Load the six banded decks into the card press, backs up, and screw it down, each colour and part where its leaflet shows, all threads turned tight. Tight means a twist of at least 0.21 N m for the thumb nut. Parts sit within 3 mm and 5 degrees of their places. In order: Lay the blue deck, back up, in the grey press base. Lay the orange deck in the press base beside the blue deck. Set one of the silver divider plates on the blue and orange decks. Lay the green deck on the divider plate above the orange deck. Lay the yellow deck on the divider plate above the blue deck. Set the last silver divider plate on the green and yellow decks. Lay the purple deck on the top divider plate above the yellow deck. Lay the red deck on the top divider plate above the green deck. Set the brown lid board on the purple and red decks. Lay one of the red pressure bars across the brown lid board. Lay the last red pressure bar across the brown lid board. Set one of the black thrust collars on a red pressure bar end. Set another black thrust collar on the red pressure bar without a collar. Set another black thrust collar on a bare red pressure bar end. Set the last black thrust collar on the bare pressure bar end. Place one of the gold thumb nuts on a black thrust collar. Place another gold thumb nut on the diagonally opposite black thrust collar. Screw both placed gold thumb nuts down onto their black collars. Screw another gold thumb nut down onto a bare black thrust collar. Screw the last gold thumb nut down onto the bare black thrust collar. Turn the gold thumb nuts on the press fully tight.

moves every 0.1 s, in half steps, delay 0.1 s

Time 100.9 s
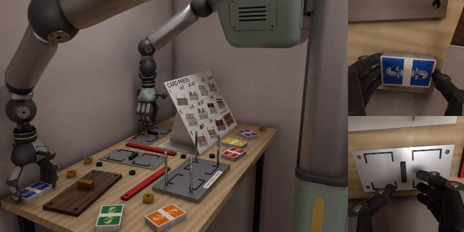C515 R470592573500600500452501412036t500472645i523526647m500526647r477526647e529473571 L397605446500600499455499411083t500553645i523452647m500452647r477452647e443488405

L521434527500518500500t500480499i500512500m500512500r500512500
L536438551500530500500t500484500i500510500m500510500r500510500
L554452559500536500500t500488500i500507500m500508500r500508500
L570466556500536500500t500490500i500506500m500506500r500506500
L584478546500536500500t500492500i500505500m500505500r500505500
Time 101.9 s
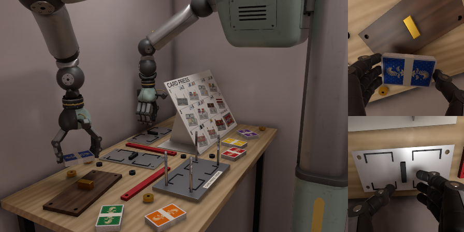C515 R470592573500600500452501412036t500472645i523526647m500526647r477526647e529473571 L434589466499600500412499453085t500555645i523452647m500452647r477452647e439475404

L597498512500534500500e502498517
L599498510499536498500t500491500i500504500m500504500
L599498510499536498500
L597500509500534500500
L599500510500536500500
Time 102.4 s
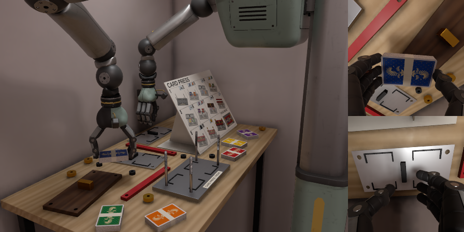C515 R470592573500600500452500412036t500472645i523526647m500526647r477526647e529473571 L461588470499600500401499485085t500555645i523452647m500452647r477452647e440476411

L597500509499536498500
L599502505499536498500
L598504497500536500500e515512548
L596506489500534500500e516514547
L596508480500534500500e519520544
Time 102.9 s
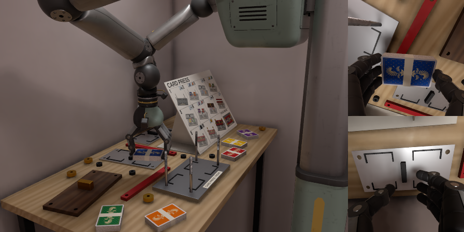C515 R470592573500600500452500412036t500472645i523526647m500526647r477526647e529473571 L485589471499600500401500517085t500555645i523452647m500452647r477452647e444480424

L590512470500536500500e519524537
L581514459500534500500e519528528
L563514459500528500500e513522518
L542510466502520499500
L523506478499510498500
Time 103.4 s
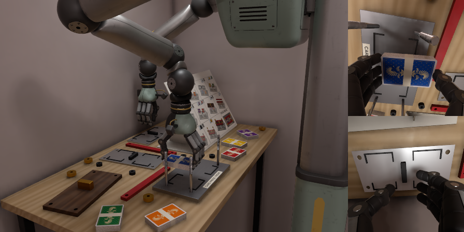C515 R470592573500600500452500412036t500472645i523526647m500526647r477526647e529473571 L506593463499600500411499545085t500555645i523452647m500452647r477452647e449487431

L508502491
L500500497500500500500
hold
hold
hold
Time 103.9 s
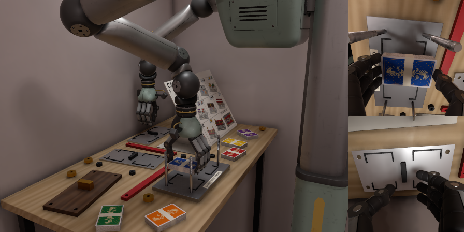C515 R470592573500600500452500412036t500472645i523526647m500526647r477526647e529473571 L508593461500600500412500547085t500555645i523452647m500452647r477452647e449488431

L502498499
hold
L500500497
hold
L500498497
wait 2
L502512487503500500500
L503526476507500499500
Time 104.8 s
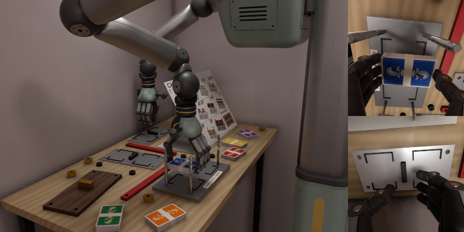C515 R470592573500600500452500412036t500472645i523526647m500526647r477526647e529473571 L508596460500600501412499547085t500555645i523452647m500452647r477452647e449488430

L503532476507502499500
L503530482507502499500
L502520490504500499500
L502510496
L502504496
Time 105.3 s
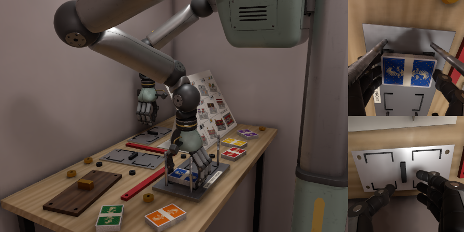C515 R470592573500600500452500412036t500472645i523526647m500526647r477526647e529473571 L508602456500600505412498548085t500555645i523452647m500452647r477452647e448493424

L505502493
L503502495494500500500
L503504497492500499500
L502502499492500499500
hold
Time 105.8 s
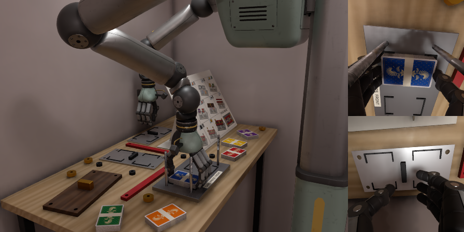C515 R470592573500600500452500412036t500472645i523526647m500526647r477526647e529473571 L509603456501600500412501548085t500555645i523452647m500452647r477452647e450494426

L502498496500500500500
L502498496
L502500496t500494501i500503500m500503500r500503500
Lt500498500i500501500m500501500r500501500
Lt500501500i500499500m500499500r500499500
L500500497
Li500498500m500498500r500498500
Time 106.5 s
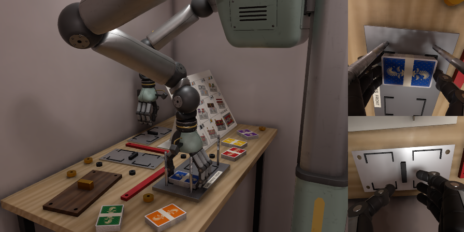C515 R470592573500600500452500412036t500472645i523526647m500526647r477526647e529473571 L509603456501600500412501548087t500557645i523452647m500452647r477451647e450494426

Lt500501500
L502498499t500503500i500496500m500496500r500496500
L502496499t500506500i500493500m500493500r500493500
L502490499t500507500i500490500m500490500r500490500
L500466497500496500500t500503500
L496440498500488500500
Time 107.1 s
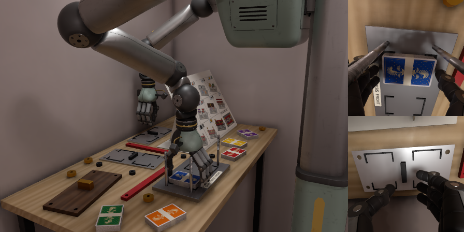C515 R470592573500600500452500412036t500472645i523526647m500526647r477526647e529473571 L508598456501600500411501546103t500562645i523441647m500441647r477441647e449492426

L477422501501474502500t500499500e477442491
L457412500500460503500
L442414491498454501500
L438420480500454500500
L440440452500454500500
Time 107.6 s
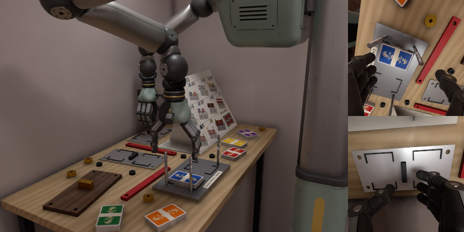C515 R470592573500600500452500412036t500472645i523526647m500526647r477526647e529473571 L495575453500600501400500508103t500561645i523441647m500441647r477440647e441475416

L446462425500454500500
L454484407500452500500
L466504400500452500500e504492367
L489530404500454500500
L507552413498454501500
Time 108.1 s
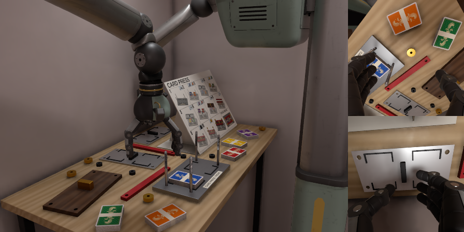C515 R470592573500600501452501412036t500472645i523526647m500526647r477526647e529473571 L486575431501600501405501468103t500561645i523441647m500441647r477440647e440471382

L524566427498454501500e532566412
L535570443500456500500e537570426
L536564459500464500500
L526544475501476502500
L515524487501486502500
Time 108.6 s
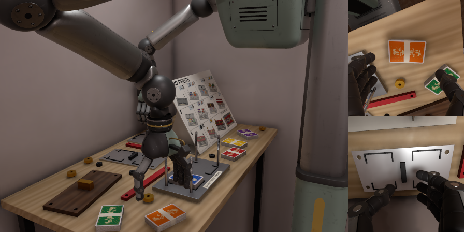C515 R470592573500600501452501412036t500472645i523526647m500526647r477526647e529473571 L493593415500600499424500435103t500561645i523441647m500441647r477440647e448486365

hold
hold
L503498500
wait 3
L503498500
hold
L501500502
hold
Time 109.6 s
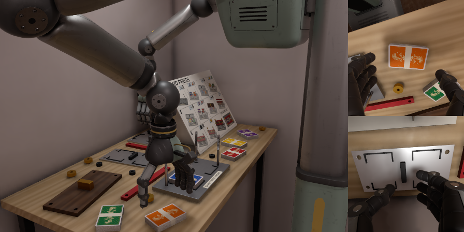C515 R470592573500600500452501412036t500472645i523526647m500526647r477526647e529473571 L494593416500600500424500435103t500561645i523441647m500441647r477440647e449487365

hold
L503518495e509512489
L503540492500502500500e520528477
L502550490e520528480
L502548493
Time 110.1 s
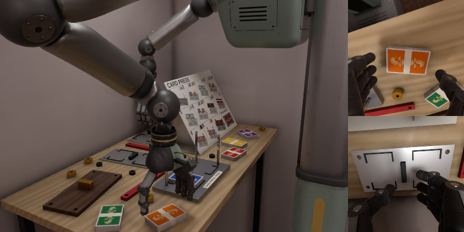C515 R470592573500600501452501412036t500472645i523526647m500526647r477526647e529473571 L494602414500600499424499435103t500561645i523441647m500441647r477440647e452491362

L502536496
L502522499
L501510502
L503502500
hold
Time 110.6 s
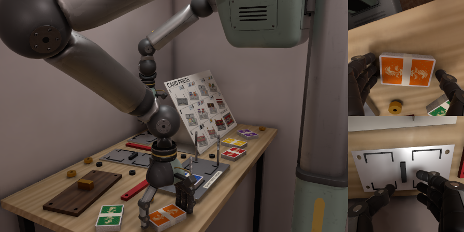C515 R470592573500600500452501412036t500472645i523526647m500526647r477526647e529473571 L494606414500600500424500435103t500561645i523441647m500441647r477440647e453494362

hold
Lt500497500i500501500m500501500r500502500
L501500502t500494500i500505500m500505500r500505500
Lt500490500i500508500m500508500r500508500
L502500499t500490500i500511500m500511500r500510500
Lt500495501i500503500m500503500r500503500
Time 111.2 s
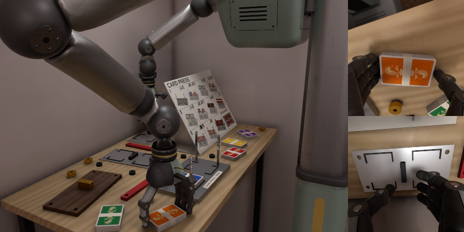C515 R470592573500600500452501412036t500472645i523526647m500526647r477526647e529473571 L494606414500600500424500435091t500555645i523446647m500446647r477446647e453494362

Lt500484501i500507501m500507501r500508501
Lt500472498i500512500m500512500r500513500
Lt500469497i500515500m500515500r500515500
Lt500468495i500517499m500518499r500518499
L503494500t500470495i500518499
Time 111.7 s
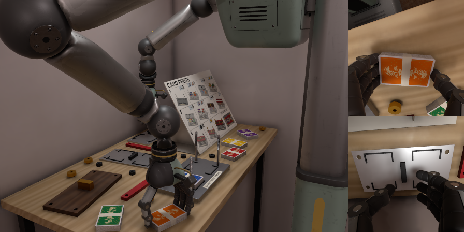C515 R470592573500600501452501412036t500472645i523526647m500526647r477526647e529473571 L494606414500600500424499435083t500550645i523450647m500450647r477449647e453494362

L501470502500504500500t500472496i500516499m500516499r500517499
L497440503500508500500t500475498i500514500m500514500r500515500
L487416516500520500500t500479498i500512500m500512500r500512500
L478406530500532500500t500482499i500510500m500510500r500510500
L470406542498536501500t500485499i500508500m500508500r500509500e459444554
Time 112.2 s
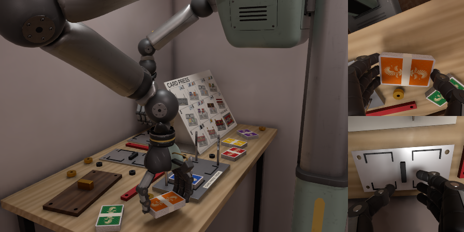C515 R470592573500600501452501412036t500472645i523526647m500526647r477526647e529473571 L491590418500600501415500447083t500551645i523450647m500450647r477450647e449486363

L471412552497536500500t500486500i500507500m500507500r500508500
L485428571497536500500t500487500r500507500
L505446588498536501500t500487500i500506500m500506500e463454640
L522464600498536501500e469446666
L532478602498534501500e489452665
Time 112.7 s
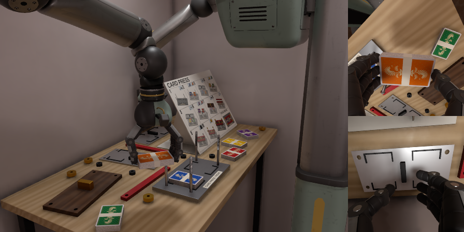C515 R470592573500600501452501412036t500472645i523526647m500526647r477526647e529473571 L489572439500600500402500480084t500552645i523450647m500450647r477450647e439472394

L539488601498534501500
L544496600500536500500e521484635
L550508594502536499500e534482629
L553518589500536500500t500485500i500508500m500508500r500508500
L562532581500536500500
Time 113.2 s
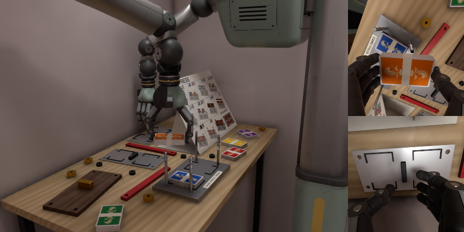C515 R470592573500600500452500412036t500472645i523526647m500526647r477526647e529473571 L501573466500600499401500513084t500552645i523450647m500450647r477450647e446468433

L567546569502536499500
L569560549502536499500
L566566533500534500500
L553558518501526502500e543558534
L541544507503520500500e528542518
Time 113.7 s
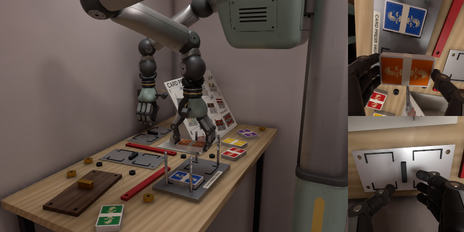C515 R470592573500600500452500412036t500472645i523526647m500526647r477526647e529473571 L517588479500600499409500542084t500552645i523450647m500450647r477450647e460483452

L520524499502510499500e514520507
hold
hold
hold
hold
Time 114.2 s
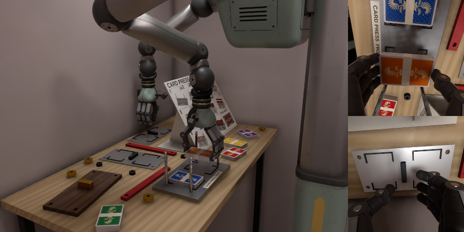C515 R470592573500600500452500412036t500472645i523526647m500526647r477526647e529473571 L520592480500600500412500548084t500552645i523450647m500450647r477450647e462485453

hold
L502498496
L500498494
L499498496
hold
hold
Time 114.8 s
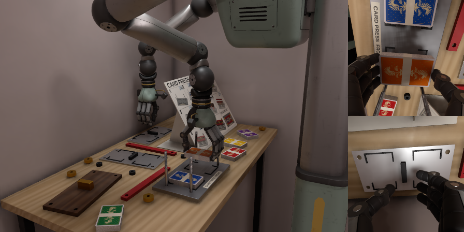C515 R470592573500600500452500412036t500472645i523526647m500526647r477526647e529473571 L520592480500600500412500548084t500552645i523450647m500450647r477450647e461485452

hold
R507516496t500504500i500496500m500496500r500496500 L503516500500500503500
R513536497500502500500t500505500i500494500m500494500r500494500 L504534502500500506500
R513546497t500505500 L505538503500500506500
R509544498t500504499i500498499m500498499r500498499 L504534502500502506500e516534500
R505534496t500509497i500495498m500495498r500495498 L503524497e506534489
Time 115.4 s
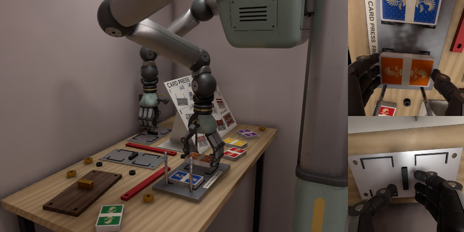C515 R472602573500600500451500413027t500476645i523521647m500521647r477521647e528479570 L521600481496600499412497548084t500552645i523450647m500450647r477450647e466491454

R503520495t500502500i500499500m500499500r500499500 L503512497500500500500e501524486
R502508496 L502504499
Ri500502501m500502501r500502501 L506502498
Rm500501500 L504502499503500495500
L502504499505500490500
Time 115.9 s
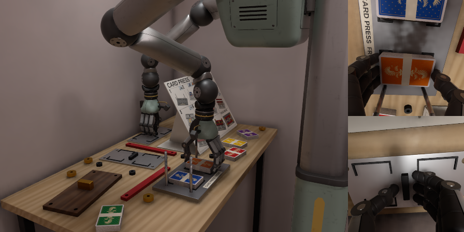C515 R473605573500600500451500413024t500478645i523520646m500520647r477519646e528481568 L522602481497600499412498548084t500552645i523450647m500450647r477450647e466495451

L500502497505500493500
Rr500502500 Lt500486499i500507500m500507500r500507500
Ri500502500
Rr500503501
Rt500502500i500499500m500498500r500500501 Lt500490500i500505500m500505500r500505500
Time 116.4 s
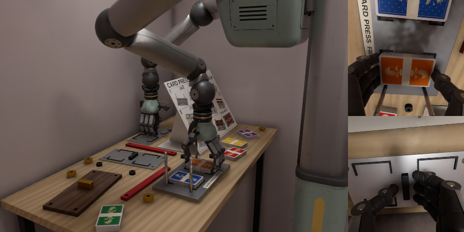C515 R472605573500600500451500413024t500478645i523520646m500520646r477519646e528481568 L522603481500600501412500548084t500552645i523450647m500450647r477450647e464495449

R502500496t500505500i500496500m500495500r500497500 L502500499t500496500i500502500m500502500r500502500
Rr500496500 Lt500500501i500499500m500499500r500499500
Rt500505500i500496500m500495500r500496500 Lt500501500
Rt500505500i500496500m500495500r500496500 Li500499500m500499500r500499500
Rt500505500i500496500m500495500r500496500 Lt500501500i500499500m500499500r500499500
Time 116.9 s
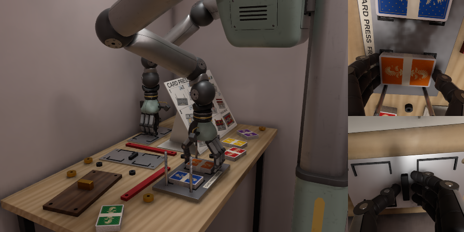C515 R473605573500600500451500413013t500484645i523515646m500515647r477515646e528481568 L522603481500600501412500548087t500554645i523449646m500449646r477449646e464495449

Rt500505500i500496500m500495500r500496500 L500498497t500503500i500497500m500497500r500497500
R500498497t500502500i500496500m500498500r500496500 L500496497t500507500i500493500m500493500r500493500
Rt500499500i500496500m500500499r500496500 L500490497t500508500i500492500m500492500r500492500
Rt500507497i500498499m500496498r500498499 L499470496500502500500t500506500
Rt500518492i500493497m500491496r500493497 L493450492500506500500t500503500
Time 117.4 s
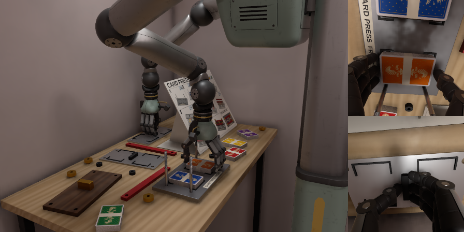C515 R472605573500600500451500413010t500485645i523512647m500512647r477512647e528481568 L522601481500600501412500548100t500560645i523442647m500442647r477442647e463494449

Rt500527485i500488494m500486494r500488494 L468448475500516500500m500499500r500499500
Rt500528484i500486494m500485494r500486494 L441456456500524500500
R500494497m500484494 L426470445500528500500
R500488497t500526485i500486494r500486494 L422482440498530501500
R500464497 L422486437498530501500
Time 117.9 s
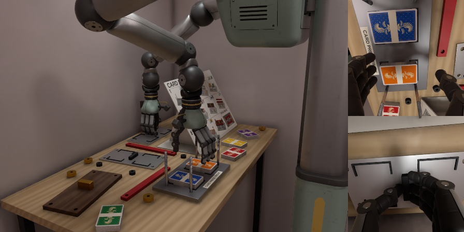C515 R473605573500600500451500413006t500488644i523512646m500511646r477511646e528481569 L508590471500600501423499564103t500562645i523441647m500441647r477440647e450482436

R502436499 L425490435500530500500e453456414
R503408497 L429494429500530500500t500499500
R503396497 L433496428500530500500e466478392
R502390499 L433498426500530500500e475496376
R502392496 L435500424500530500500e485506363
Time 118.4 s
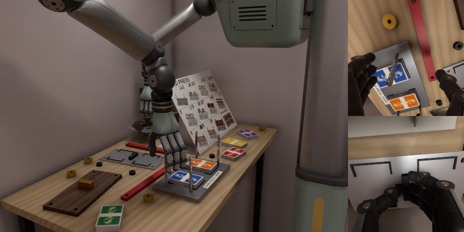C515 R473584573500600500451500413006t500488644i523512646m500511646r477511646e534466576 L488588453500600501445499584103t500561645i523441647m500441647r477440647e440474408

R500390497 L438504422500530500500e499512361
R502390499 L440506417500530500500e510506367
R503392497e514442504 L444508419500530500500e518502377
R503390497e513442500 L445510418500530503500e527502381
R503392492e511446498 L449512420500530503500e532498399
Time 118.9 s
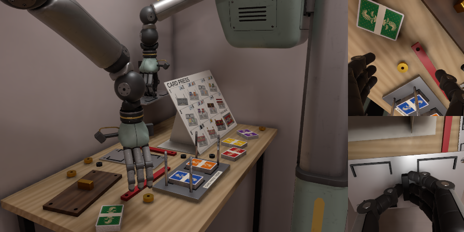C515 R472555573500600500451500413006t500488644i523512646m500511646r477511646e540449578 L470590431501600501471499596103t500561645i523441647m500441647r477440647e443476372

R508396485e513448497 L453514421500528500500e537500408
R512402468e513448494 L464510436500524500500e532500430
R521410450e512440490 L475508453500518500500
R528428431e510442487 L486504478
R533448419e507446483
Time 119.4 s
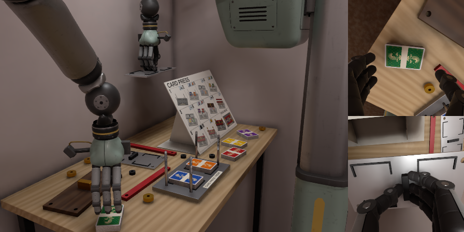C515 R476528562500600500451500413006t500488644i523512646m500511647r477511646e546434577 L460594413501600500492500600103t500561645i523441647m500441647r477440647e451474355

R537470408e501464486
R537484402e495478488
R540494402e488490489
R540496402500498500500e481492487 L502498499
R539498401e473494484
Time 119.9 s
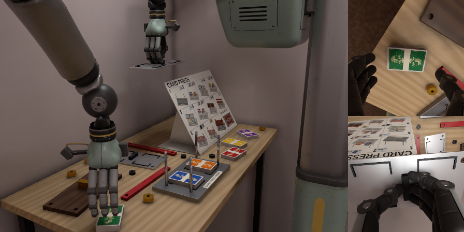C515 R486524535500600501452500412006t500488644i523512646m500511647r477511646e545428574 L460594413500600500492500600103t500561645i523441647m500441647r477440647e451475355

R537498402e466494479
R538504404e459494474
R537514405e450500469
R537526405t500525486m500484493e440508464
R538534409e435516458
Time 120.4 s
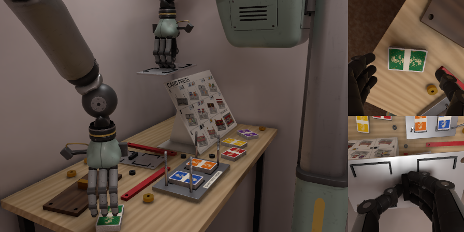C515 R495527511500600501452500412006t500488644i523512646m500511647r477511646e532427566 L460594413500600500492500600103t500561645i523441647m500441647r477440647e451475355

R533544416e431526454
R533556422e429536451
R530564427e429546448
R528572434e431556441
R526576441e438562440
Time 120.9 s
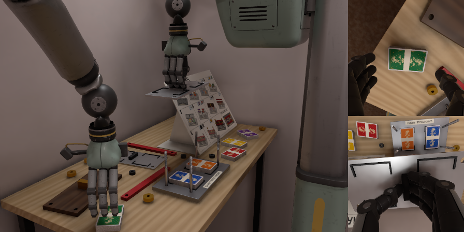C515 R504545487500600500452500412006t500488644i523512646m500511646r477511646e512438551 L460594413500600500492500600103t500561645i523441647m500441647r477440647e451475355

R525578444e446574446
R524578445e454586450
R524574448
R520558459
R515540469
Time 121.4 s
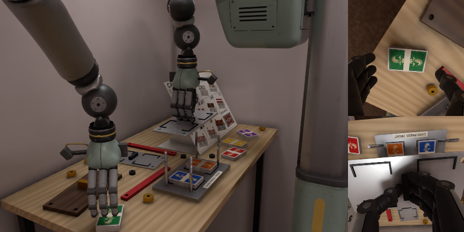C515 R510565473500600500452500412006t500488644i523512646m500511646r477511646e500459535 L459594413500600500492500600103t500561645i523441647m500441647r477440647e450475355

R508518485
R506504498500498500500
hold
hold
hold
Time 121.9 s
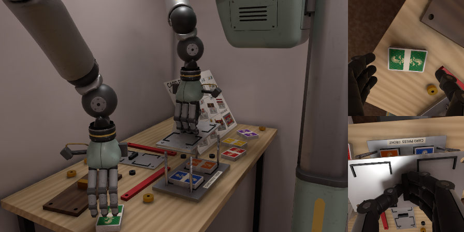C515 R511569470500600500452500412006t500488644i523512646m500511646r477511646e499461533 L460594413500600500492500600103t500561645i523441647m500441647r477440647e450475355

Rm500483492r500485493 L503498500
L504498502
hold
L503498503
hold
hold
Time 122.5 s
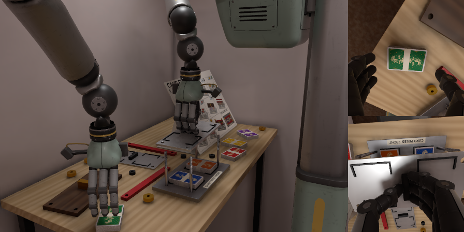C515 R511569470500600500452500412005t500488644i523512646m500511646r477511646e499461533 L460594414501600500492500600103t500561645i523441647m500441647r477440647e450475355

hold
R511510491497502503500
R518522484495502504500
R516522488495500504500
R507518496497500503500
R503514500
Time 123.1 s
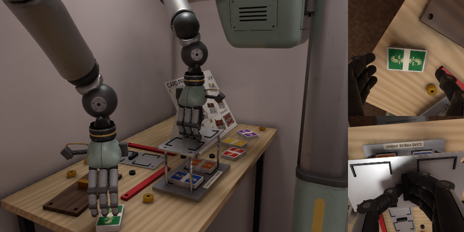C515 R513574468498600497452497412005t500488644i523512646m500511646r477511646e499467532 L460594414500600500492500600103t500561645i523441647m500441647r477440647e450475355

R501508502
R503502500
hold
hold
R503520500 L504518502
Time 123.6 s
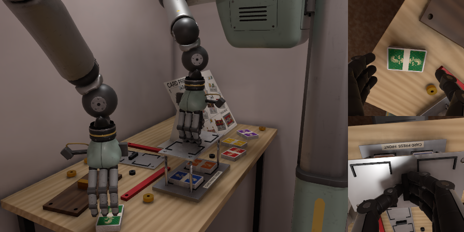C515 R513576468498600497452497412005t500488644i523512646m500511646r477511646e499468532 L460594414500600500492500600103t500561645i523441647m500441647r477440647e450475355

R503544500 L504538502498502501500
R503554500e503538495 L501546502
R503556500t500524487i500485493e505538496 L501544502
R503556500e506538498 L503534500
R503552500e507536499 L503522500
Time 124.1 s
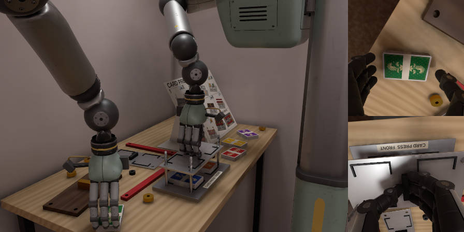C515 R513591468498600497452497412005t500488644i523512646m500511646r477511646e500479531 L460605414500600499493501600103t500561645i523441647m500441647r477440647e449481360

R503538500e507530499 L503508500501500502500
R503524500e504518499
R503508500e501506502 L503498500
Re500498503
hold
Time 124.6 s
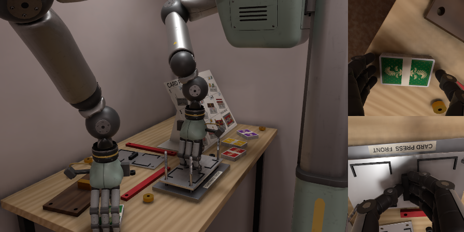C515 R513597468498600497452497412005t500488644i523511646m500511646r477511646e501484530 L460606414500600500493500600103t500561645i523441647m500441647r477440647e449482360

hold
R503502500t500519491i500489495m500487494r500489495 Lt500498500i500502500m500502500r500502500
Rt500507498i500496499m500495499r500496499 L504500502t500495500i500505500m500505500r500505500
Rt500499500i500501500m500501500r500501500 Lt500492500i500509500m500509500r500509500
R503500500 L501498502t500489500i500510500m500510500r500510500
R503500500t500499500i500501500r500501500 Lt500494501i500503501m500503501r500503501
R503494500t500499500m500501500 Lt500504500i500501500m500501500r500501500
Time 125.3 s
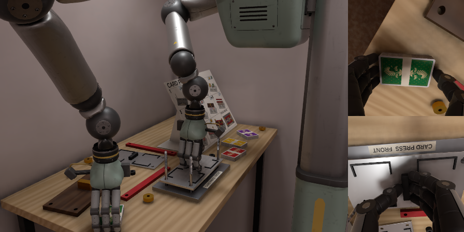C515 R513597468498600497452497412009t500486645i523513646m500513647r477513646e501484530 L460607414500600500493500600087t500554645i523449646m500449647r477449647e449482360

R501472502t500497500i500503500m500503500r500503500 Lt500498501i500504500m500504500r500504500
R502446506t500495500i500505500m500506500r500505500 Lt500484501i500512500m500511500r500511500
R504428520t500495500r500505500e497442524 Lt500469497i500518499m500518499r500518499
R509418538r500504500e504430536 L503494500t500469497i500517499m500517499r500517499
R509416550502500499500i500502500e512424553 L504470502500498500500t500471497i500517499m500517499r500517499
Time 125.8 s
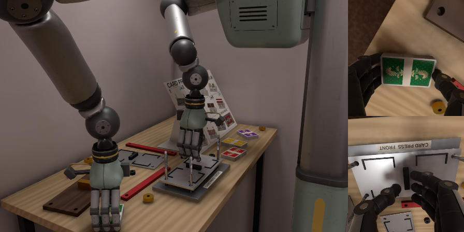C515 R513585471498600497452496412019t500481645i523517646m500518647r477517646e500472535 L460606414500600500493500600083t500553646i523452647m500452647r477452647e449482360

R511424559e522428560 L507442505500494500500t500475498i500515499m500515499r500515499
R512436572 L520424517500486500500t500479498i500513499m500513499r500513499
R514448580502500499500 L534416534500478500500t500483500i500511500m500511500r500511500
R516462589 L543412544498474501500t500486500i500508500m500508500r500508500
R516476595 L546418547497474500500t500489500i500506500m500506500r500506500
